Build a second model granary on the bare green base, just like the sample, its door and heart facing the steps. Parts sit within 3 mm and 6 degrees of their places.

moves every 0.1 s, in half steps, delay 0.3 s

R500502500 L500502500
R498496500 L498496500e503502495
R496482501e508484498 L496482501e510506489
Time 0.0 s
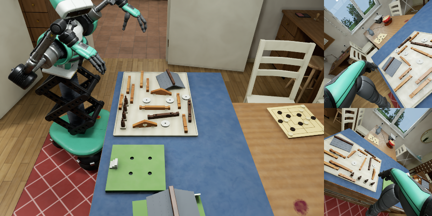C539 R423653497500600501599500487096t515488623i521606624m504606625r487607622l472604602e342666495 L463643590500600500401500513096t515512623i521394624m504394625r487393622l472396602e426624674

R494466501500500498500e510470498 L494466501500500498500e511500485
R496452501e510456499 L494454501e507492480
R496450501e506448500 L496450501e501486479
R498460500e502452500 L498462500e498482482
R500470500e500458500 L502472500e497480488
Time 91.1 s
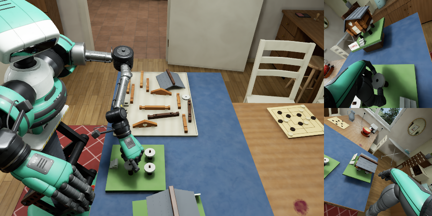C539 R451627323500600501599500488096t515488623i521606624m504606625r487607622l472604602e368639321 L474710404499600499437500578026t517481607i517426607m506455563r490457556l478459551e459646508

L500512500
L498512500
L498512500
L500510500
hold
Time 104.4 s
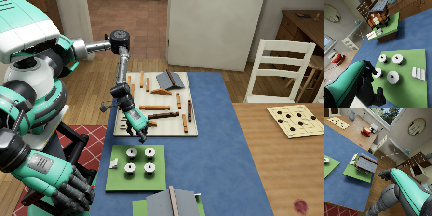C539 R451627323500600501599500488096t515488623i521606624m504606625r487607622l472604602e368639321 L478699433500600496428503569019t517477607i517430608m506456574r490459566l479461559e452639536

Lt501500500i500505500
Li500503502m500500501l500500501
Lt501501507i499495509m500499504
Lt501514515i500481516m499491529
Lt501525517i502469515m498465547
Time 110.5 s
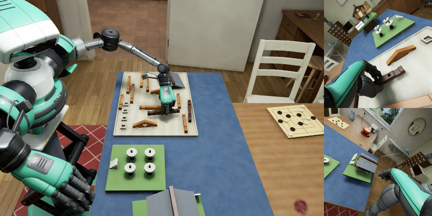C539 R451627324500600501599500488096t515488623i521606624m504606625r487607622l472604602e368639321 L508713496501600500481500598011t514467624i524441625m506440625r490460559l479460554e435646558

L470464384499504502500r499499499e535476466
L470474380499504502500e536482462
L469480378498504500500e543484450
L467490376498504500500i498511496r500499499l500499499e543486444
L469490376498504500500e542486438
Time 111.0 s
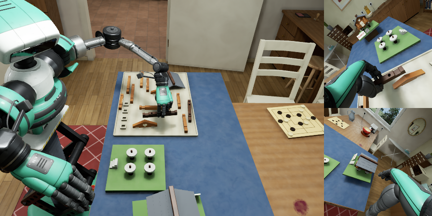C539 R451626323500600501599500488096t515488623i521606624m504606625r487607622l472604602e368639321 L502699471499600499483501599011t514467624i524441626m506440625r490458557l478459551e442641552

L469494376499504502500e542488430
L469498378497504503500e540490422
L469502378496506501500e535492419
L469506378
L469512386498504500500
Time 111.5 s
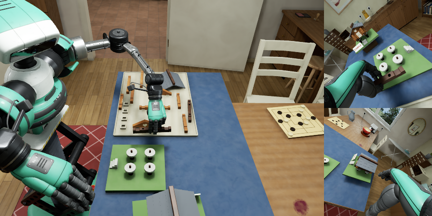C539 R451627324500600501599500488096t515488623i521606624m504606625r487607622l472604602e368639321 L494696442498600498487501599011t514467624i525442626m506440625r490457556l478458551e451638538

L474514397
L480520422498502499500e510502435
L487526448498502499500e505502455
L496524476
L499522494
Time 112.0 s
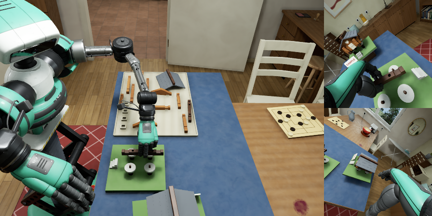C539 R451627323500600501599500488096t515488623i521606624m504606625r487607622l472604602e368639321 L485698409496600497491503600011t514467624i525442626m506440625r490457556l478458551e459639511

Lt504482494i497511496
L500506502
hold
hold
L500504500
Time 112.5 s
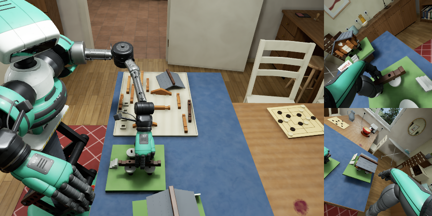C539 R451627324500600501599500488096t515488623i521606624m504606625r487607622l472604602e368639321 L484703404496600496492503600011t515467624i524441626m506440625r490457556l478458551e459641508

L500506500500500502500
L500508500
L500510500500500502500
L498514500
L498514500
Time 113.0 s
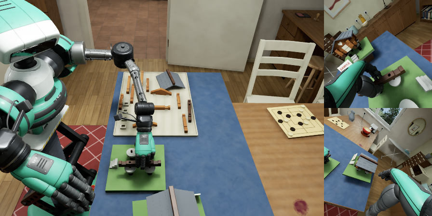C539 R451627323500600501599500488096t515488623i521606624m504606625r487607622l472604602e368639321 L484704404496600496492503600011t515467624i524441626m506440625r490457556l478458551e459642508

L500514500
L500512500
L500510500
hold
Li498512495m500506498
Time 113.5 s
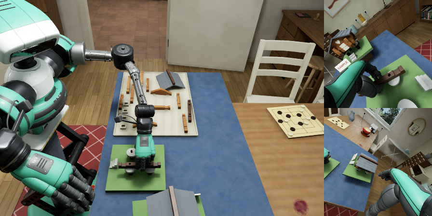C539 R451627323500600501599500488096t515488623i521606624m504606625r487607622l472604602e368639321 L484707404495600497492503600011t515467624i524441626m506440625r490457556l478458551e459643508

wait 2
L500504500t502491498i499506498m500503499
Lt499500500i499500500m499500500
Lt500501500i500499500m500499500
Lt500501500i500498500m500498500
L500502502t500502500i500498500m500498500
L500498502t500502500i500497500m500497500
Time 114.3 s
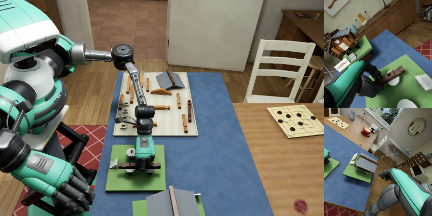C539 R451627323500600501599500488096t515488623i521606624m504606625r487607622l472604602e368639321 L484707404495600497492503600013t515468625i524441626m506440625r490457556l478458551e459644508

L500484500t500506500i500493500m500494500r500500503l500502503
L501466504t501504500m500495500r500501504l500501503
L512444522500492500500m500497500r500502507l501502506
L526430545502482500500l501501503e495446545
L544440577502470500500r500500504e487442569
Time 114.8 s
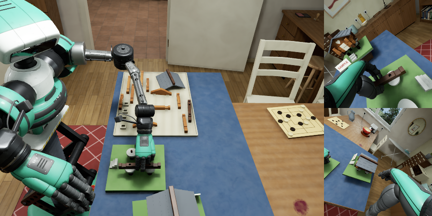C539 R451627323500600501599500488096t515488623i521606624m504606625r487607622l472604602e368639321 L484704404495600497492503600025t515473625i524434626m506433625r490458558l478459553e459642508

L557462601502460500500r500500502l501501503e481454579
L564482614500454500500r500500502e474466585
L566494615502454500500r500500502
L567502617502454500500r500500502l500500502
L566506615502454500500l500500501
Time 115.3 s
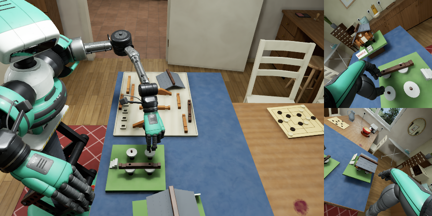C539 R451627323500600501599500488096t515488623i521606624m504606625r487607622l472604602e368639321 L496691425497600496463503593027t515474625i524432626m506433625r490459564l479461558e455631526

L566514615502454500500e470486553
L566518615504454499500
L566520615504454499500
L564524616504456499500
L566528613504456499500e485504522
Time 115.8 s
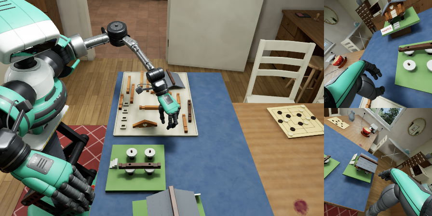C539 R451626323500600501599500488096t515488623i521606624m504606625r487607622l472604602e368639321 L514692456499600496428502570027t515474625i524432626m506433625r490459566l479461560e448629542

L566532613502454500500e489502515
L563534612502454500500e494508510
L561540610504456499500e497510505
L559544603504460499500e507514494
L554548591502464500500e508516490
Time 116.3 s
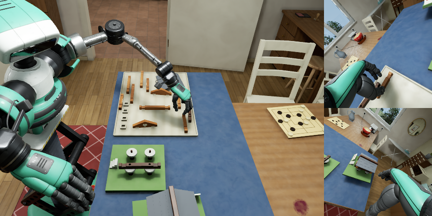C539 R451627323500600501599500488096t515488623i521606624m504606625r487607622l472604602e368639321 L532700486500600498406501535027t515474625i524432626m506433625r490459566l479461560e444632547

L540548568502472500500
L525544543502482500500
L513536519502492500500
L506526507
hold
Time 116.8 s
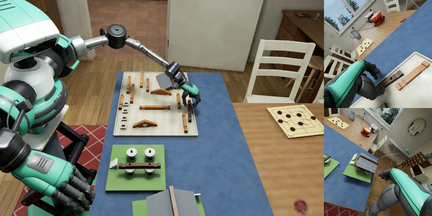C539 R451627324500600501599500488096t515488623i521606624m504606625r487607622l472604602e368639321 L544711507500600499400500507027t515474625i524432626m506433625r490459566l479461560e447637545

L500506498
hold
hold
L500512498
L500522498500498498500
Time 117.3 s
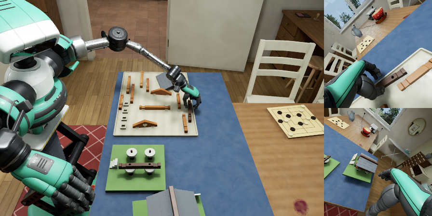C539 R451627323500600501599500488096t515488623i521606624m504606625r487607622l472604602e368639321 L545714508500600500400500506027t515474625i524432626m506433625r490459566l479461560e447639544

L500526498
L500522500500500500500t500496499i500504499m500502500
L500514500t500493499i500506499m500505500
L500506500t500494500i500506500
L498504500m500505500
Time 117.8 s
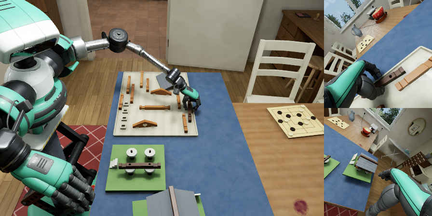C539 R451627323500600501599500488096t515488623i521606624m504606625r487607622l472604602e368639321 L545718507501600499400501505027t515474625i524432626m506433625r490459566l479461560e448640543

Lt500497500i499504500m500505500
Lt500495500i499506500m500505500
L500502502t500499500m501500500
L500488502t500495498i500501499m500501499
L500474500t501488496i499504498m500504498r500500497l500499498
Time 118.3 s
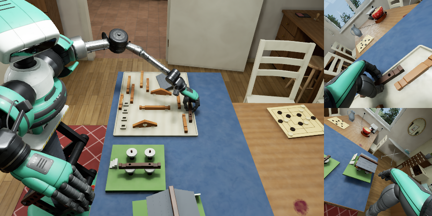C539 R451627323500600501599500488096t515488623i521606624m504606625r487607622l472604602e368639321 L544719507501600500400501505014t515468625i524440626m506440626r490459566l479461560e448641543

L500470498t502482494i499506497m499508497l501500497
L500480498t502483494i499508497m499509496r500500497
L500490500i499509497r500500497l501500497
Lr500500497
Ll500500498
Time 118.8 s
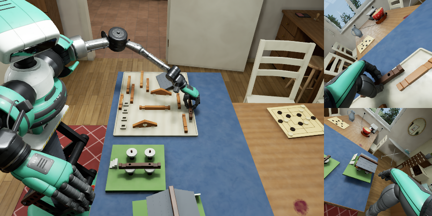C539 R451627323500600501599500488096t515488623i521606624m504606625r487607622l472604602e368639321 L544714508501600500400501505012t515466624i524440625m506440625r490459564l479461557e447639544

Lr500500497l500500498
L500500498
L493484489500506500500r500499497l500499498
L481466474500514500500e491472513
L460456448500528500500
L442456420500540500500r500499498l500499499
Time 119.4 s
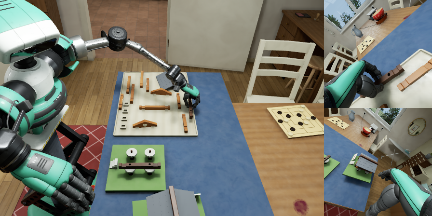C539 R451627323500600501599500488096t515488623i521606624m504606625r487607622l472604602e368639321 L544713507500600500400501505011t515466624i524440625m506440625r490459559l479461554e447639544

L430462404501548498500
L424470395501554498500e487482514
L421478392500556500500e495482503
L422482390498556500500e504488493
L422488390498556500500e509494487
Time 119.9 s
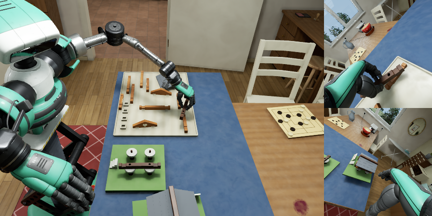C539 R451626323500600501599500488096t515488623i521606624m504606625r487607622l472604602e368639321 L531702489502600500407502537011t515466624i524440625m506440625r490458557l478459552e443632550

L421492390500556500500e514500482
L421492390500558500500e518498475
L421494390498558500500e523500467
L421498390498556500500e527506460
L421502392498556500500e529512453
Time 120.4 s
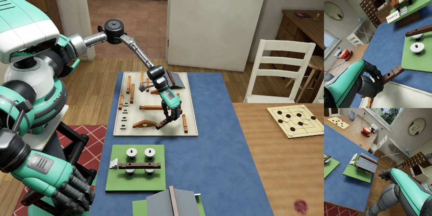C539 R451627323500600501599500488096t515488623i521606624m504606625r487607622l472604602e368639321 L510697461503600500437502577011t515466624i524440625m506440625r490458556l478459552e446631546

L424506397498554499500e528512449
L433508408498548499500e526512448
L446518427498536500500e523518451
L464524449498526500500e515518463
L481524474498514500500
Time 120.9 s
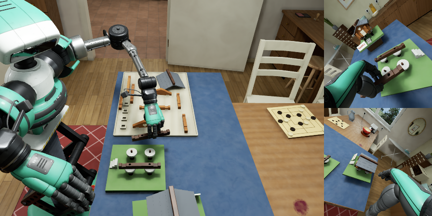C539 R451626323500600501599500488096t515488623i521606624m504606625r487607622l472604602e368639321 L490697433504600497482504598011t515466624i524440625m506440625r490458556l478459552e453634533

L494522491
hold
L500506502
hold
hold
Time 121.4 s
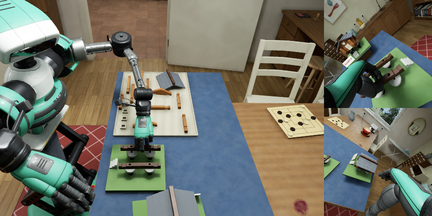C539 R451627323500600501599500488096t515488623i521606624m504606625r487607622l472604602e368639321 L483702424503600496498504600011t515466624i524440625m506440625r490458556l478459552e456638527

hold
L498504500
L499506502
L499508502
L500510502
L500514500
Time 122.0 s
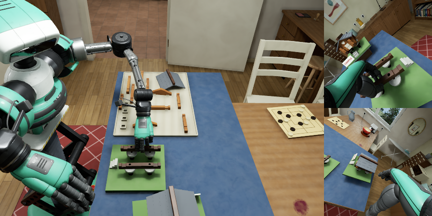C539 R451627323500600501599500488096t515488623i521606624m504606625r487607622l472604602e368639321 L483702424503600496498504600011t515466624i524440625m506440625r490458556l478459552e455638527

L500514500
L500514500
L500512500
L498508500
hold
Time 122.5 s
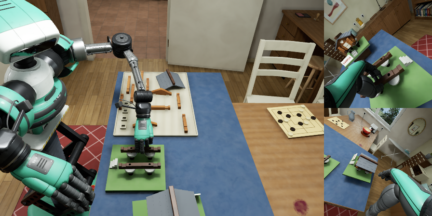C539 R451627323500600501599500488096t515488623i521606624m504606625r487607622l472604602e368639321 L483705424503600496498504600011t515466624i524440625m506440625r490458556l478459552e455639527

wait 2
L500504500t501492498i499505499m500504499
Lt501500500i500501500m500501500
Lt500501500i500499500m500499500
Lt500501500i500498500m500498500
L500502500t500501500i500497500m500497500
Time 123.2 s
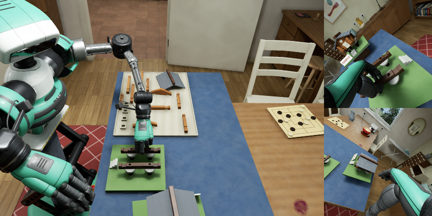C539 R451627323500600501599500488096t515488623i521606624m504606625r487607622l472604602e368639321 L483706424503600496498504600012t515467624i524440626m506440625r490458556l478459552e455640527

L500498500t500502500i500497500m500497500
L500486500t500505500i500495500m500495500r500501503l500501502
L503472503500498500500l500502505
L518456520500486500500r500503505
L537448540500470500500r500501506e484452535
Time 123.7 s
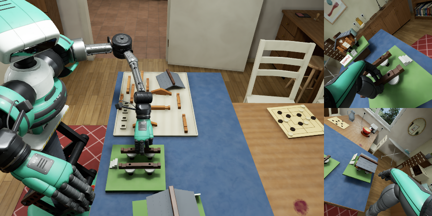C539 R451627323500600501599500488096t515488623i521606624m504606625r487607622l472604602e368639321 L483705424503600496498504600018t515469624i524436626m506436625r490458556l478459552e455640527

L555462560502452500500l501500502
L567484576502440501500l501500502
L573498583500436502500i499500500r500500502
L575506582500436502500l500500502
L574512580500434502500m501500500e485484522
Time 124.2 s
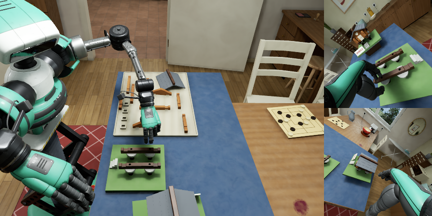C539 R451627323500600501599500488096t515488623i521606624m504606625r487607622l472604602e368639321 L494695436503600498467503594026t515473624i524433626m506433625r490460564l479461557e451630536

L575516582502434501500e489484513
L575520582502436501500
L575520582500436500500
L573532583500434502500
L573534583500434502500
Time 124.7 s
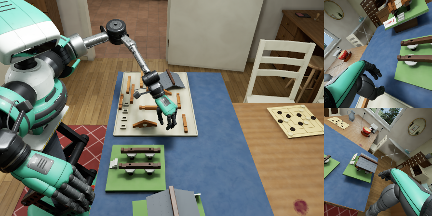C539 R451626323500600501599500488096t515488623i521606624m504606625r487607622l472604602e368640321 L511697456502600499423502564026t515473624i523433626m507433625r491460566l479461559e448628541

L569542577502440501500e514510480
L563546569502446500500e516514475
L546548550502460500500e513514478
L527546532500474500500
L512538515
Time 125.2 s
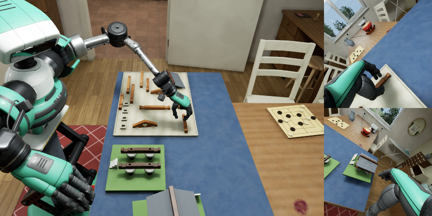C539 R451627323500600501599500488096t515488623i521606624m504606625r487607622l472604602e368639321 L532706478500600499400500508026t515473624i523433626m507433625r491460566l479461559e450632539

L503526505502496500500
L500514498
hold
L500502500
hold
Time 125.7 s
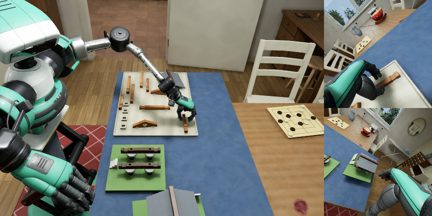C539 R451627324500600501599500488096t515488623i521606624m504606625r487607622l472604602e368639321 L536714483500600499400500496026t515473624i523433626m507433625r491460566l479461559e452635536

L500504500
L500516500
L500530500
L498534500
L500526500t500498500i500504500m500503500
L500516502t500495500i500506500m500505500
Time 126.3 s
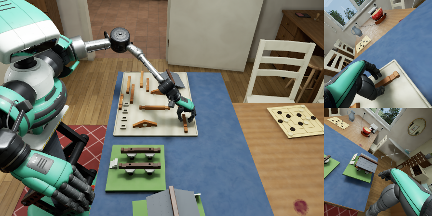C539 R451627323500600501599500488096t515488623i521606624m504606625r487607622l472604602e368639321 L536717483500600500400500496026t515473624i523433626m507433625r491460566l479461559e452637535

L500510500m500505500
Lt500496500i500506500m500505500
L500504500t500496500i500506500m500505500
Lt500496500i500506500m500505500
L498500500t500499499i500502499m500501499
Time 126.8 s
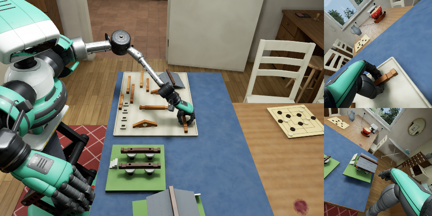C539 R451627323500600501599500488096t515488623i521606624m504606625r487607622l472604602e368639321 L536721483500600500400500496016t515469624i523438626m507438625r491460566l479461559e453639535

L498488500t500492498i499504498m499503498
L500472500t501485495i499507497m499505497r500500497l500500497
L500470500t502481494i499509497m499508497l501500497
L500482500t502483494
L500492500r500500497l501499498
